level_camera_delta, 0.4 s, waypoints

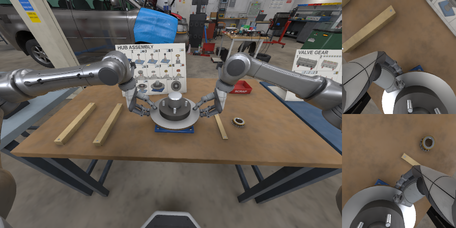R 125 346 407, -78 62 8, 61 79 -6, 13, tips 16 35 134, 26 65 136, 7 65 135, -11 44 71. L -89 346 413, 79 62 3, 62 -79 2, 13, tips 16 -35 134, 26 -65 136, 7 -65 136, -11 -44 72. Base. Camera 414, 0 67 74, 100 0 0

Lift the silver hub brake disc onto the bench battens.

R500500500500500500487t508553465i495471485m498470482r500500495 L500500500500500500487t508447465i495531484m498528483r500500495
